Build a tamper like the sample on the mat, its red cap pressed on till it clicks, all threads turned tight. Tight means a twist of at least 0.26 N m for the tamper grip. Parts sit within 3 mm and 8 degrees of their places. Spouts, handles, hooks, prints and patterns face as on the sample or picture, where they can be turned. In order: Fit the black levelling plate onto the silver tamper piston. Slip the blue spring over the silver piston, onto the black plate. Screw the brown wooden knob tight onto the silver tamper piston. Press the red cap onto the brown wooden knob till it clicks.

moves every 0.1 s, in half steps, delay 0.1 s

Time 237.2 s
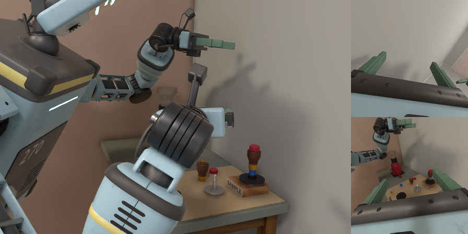C513 R514536406518508598598490483110e460593336 L539502484590509457457496410110e463546561

hold
B499498500
B496493500
B492487500
B488481500
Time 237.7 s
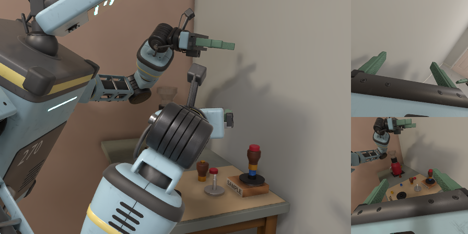C513 R512536403518508598598490483110e458593333 L538503481590509457457496410110e461546558

B485475500
B482471500
B481468500
B480466500
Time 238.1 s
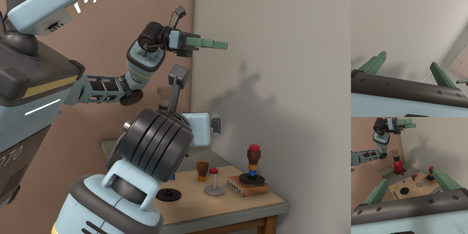C513 R504536391518508598598490483110e450593321 L530502469590509457457496410110e453546546

B479466500
B480468500
B482471501
B485474501
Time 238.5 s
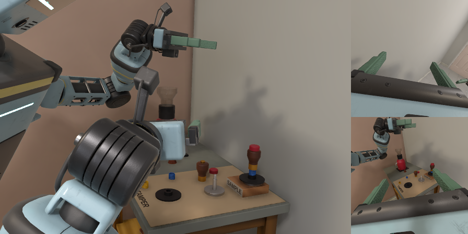C513 R495536377518508598598489483110e441593307 L520502455590509457457496410110e444546532

B487479500
B491485500
B495491500
hold
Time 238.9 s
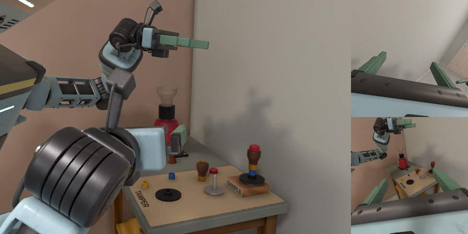C513 R490536369518508598598489483110e437593300 L515502447590509457457496410110e439546525

hold
hold
hold
hold
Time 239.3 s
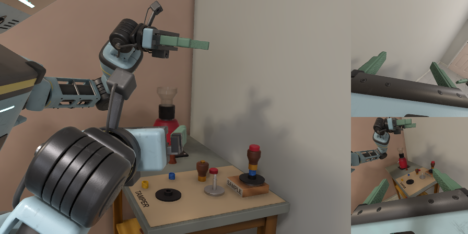C513 R491536370518508598598490483110e437593300 L516502448590509457457496410110e439546525

hold
hold
L500514502501498506460
L497532504503498513460
L492558507507496526460
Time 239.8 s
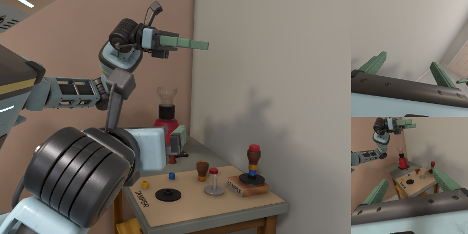C513 R491536370518508598598490483110e437593300 L516505448590512458458495409096e439546525

L491584512509492537460
L488600516511488543472
L486610518514486548500
L484612517514486550500e505494497
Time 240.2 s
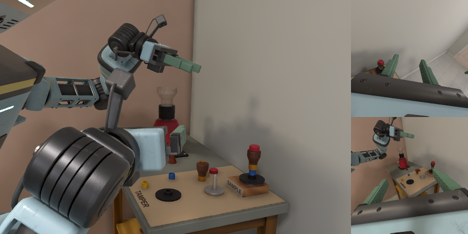C513 R491536370518508598598490483110e437593300 L513524451585540466466491406046e438546526

L484612517514486550500
L484610519514484548500
L482612519514482548500
L480608516515484546500
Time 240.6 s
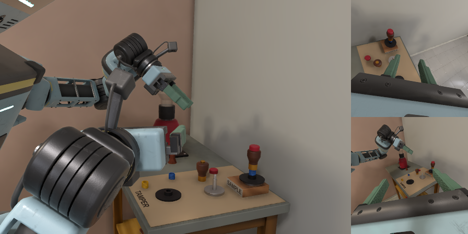C513 R491536370518508598598490483110e437593300 L510549455567572481481492402046e440547524

L482602517515484544500
L485582515513486537500
L487560512511488527500
L493534505507494516500
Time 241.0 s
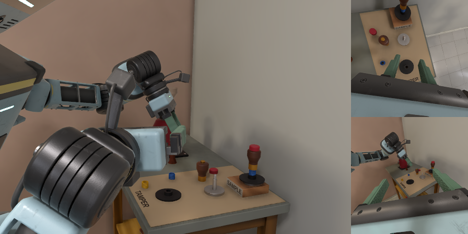C513 R491536370518508598598490483110e437593300 L506569458543590496494498400046e444551520

L498514502503498507500
hold
hold
L500500500500500500500
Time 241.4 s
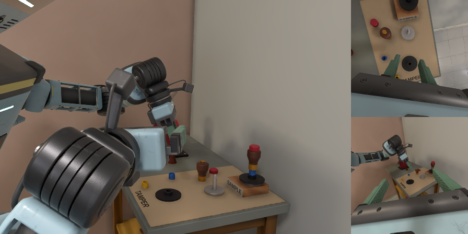C513 R491536370518508598598490483110e437593300 L505572459539592498496500400046e445551519

hold
L500502500
L496512497
L493526494
L488548491
L484570487
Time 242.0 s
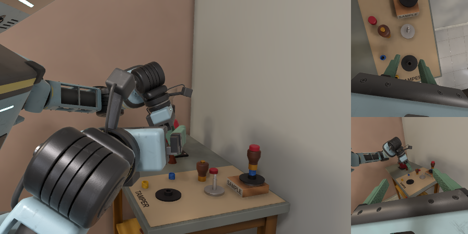C513 R491536370518508598598490483110e437593300 L503578458539592498496500400046e443554520

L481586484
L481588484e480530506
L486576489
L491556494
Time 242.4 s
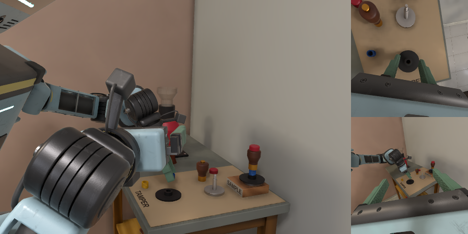C513 R491536370518508598598490483110e437593300 L500596454539592498496500400046e439561520

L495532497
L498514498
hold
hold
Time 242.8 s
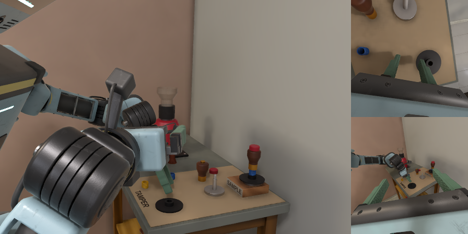C513 R491536370518508598598490483110e437593300 L499601454539592498496500400046e438563520

hold
L501490496
L501480486500504500500
L502480460500510500500
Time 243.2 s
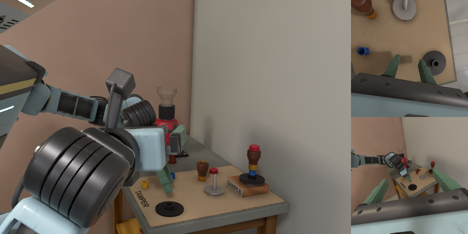C513 R491536370518508598598490483110e437593300 L499599453539592498495500400046e440562519

L505488438500516500500
L506504442500516500500
L503516456500510500500
L501516476500506500500
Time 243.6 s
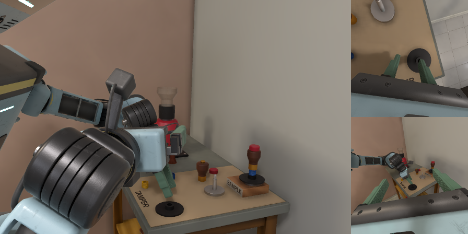C513 R491536370518508598598490483110e437593300 L500599441538592494485500401046e446565512

L501510494
hold
hold
hold
L499500494
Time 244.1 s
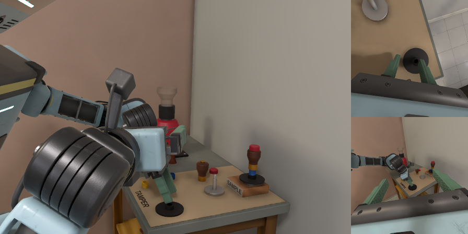C513 R491536370518508598598490483110e437593300 L500600440538592494483500401046e446566511

L501500486500504500500
L503500478500506498500
L501500476500506498500
L501500484
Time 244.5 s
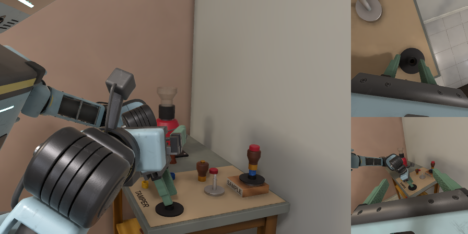C513 R491536370518508598598490483110e437593300 L500600436539592492480500402046e448567509

L502500492
hold
hold
L498506500
L498514498500502500489
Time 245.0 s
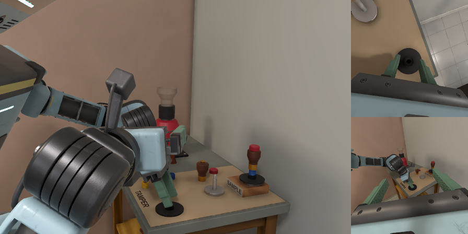C513 R491536370518508598598490483110e437593300 L501601435539592492480500402046e449567508

L498518498
L500516500
L500510500
hold
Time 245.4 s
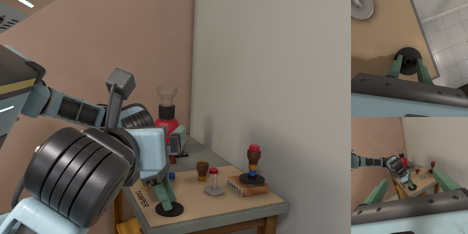C513 R491536370518508598598490483110e437593300 L500604434539592492479500402035e448568508

hold
L500500500500500500482
hold
hold
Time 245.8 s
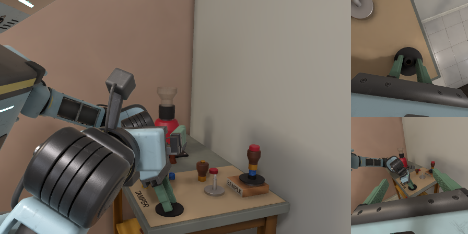C513 R491536370518508598598490483110e437593300 L500604434539592492479500402024e448569508

hold
L500498500
L502490500
L505478505498498500490
L519464516500496500500
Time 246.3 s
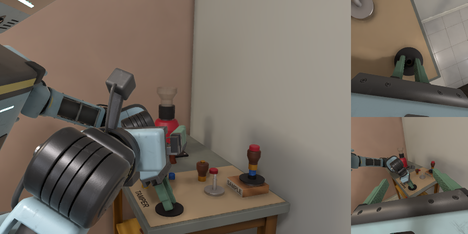C513 R491536370518508598598490483110e437593300 L501603435539592492479500402023e448568508

L536456532500492500500
L554458546500488500500
L564466554500486500500
L571470560500486500500e507472508
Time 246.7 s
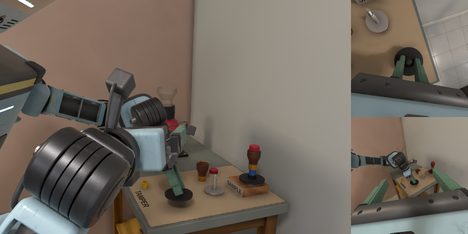C513 R491536370518508598598490483110e437593300 L510594443539592495486500401023e450562509

L571476560500486500500e507474506
L569478559500484498500
L564482554500486498500
L552488544500490500500
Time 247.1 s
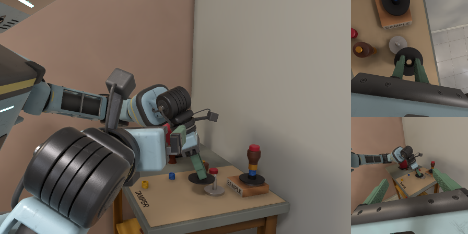C513 R491536370518508598598490483110e437593300 L525589456539592499497500400023e452558509

L538496533500492500500
L519502516
L505502505500498498500
hold
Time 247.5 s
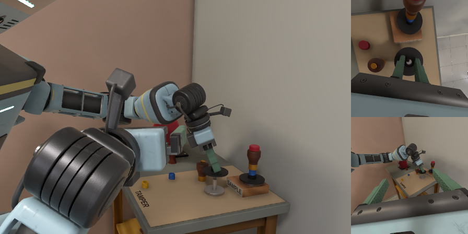C513 R491536370518508598598490483110e437593300 L532589462539592501502500400023e453557509

L500500500
hold
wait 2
L500504502
L500508502
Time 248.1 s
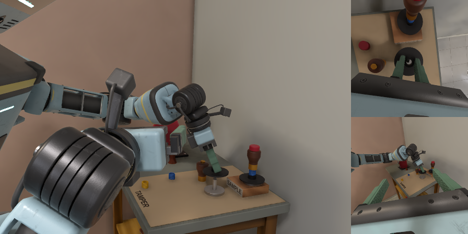C513 R491536370518508598598490483110e437593300 L532589462540592501502500400023e453557509

L500510502
L500510502
L500510502
L500510500
